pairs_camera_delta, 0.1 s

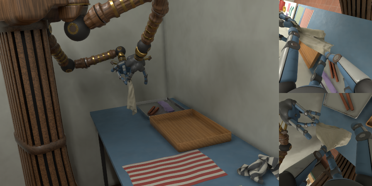R -66 -109 1874, -33 59 74, -17 73 -66, 0, tips 0 -5 182, 116 0 177, -2 12 184, -116 0 177. L -85 -81 2069, 22 85 -48, -97 25 0, 0, tips 0 10 182, 123 0 175, 0 -7 182, -116 0 177. Base. Camera 725, -8 -96 -26

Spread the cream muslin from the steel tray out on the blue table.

R: position x=+0 y=+4 z=-1 rotation rx=+1.0 ry=-3.3 rz=-6.3 thumb thumb_x=+0 thumb_y=+22 thumb_z=-13 index index_x=+0 index_y=+0 index_z=+0 middle middle_x=+3 middle_y=-34 middle_z=-21 ring ring_x=+0 ring_y=+0 ring_z=+0 | L: position x=-2 y=-3 z=+0 rotation rx=+1.4 ry=+0.4 rz=+0.0 grip=+1 thumb thumb_x=+0 thumb_y=-24 thumb_z=-15 index index_x=+7 index_y=+0 index_z=-5 middle middle_x=+0 middle_y=+31 middle_z=-19 ring ring_x=+0 ring_y=+0 ring_z=+0 | base forward=+0 left=+0 turn_left=+0.0
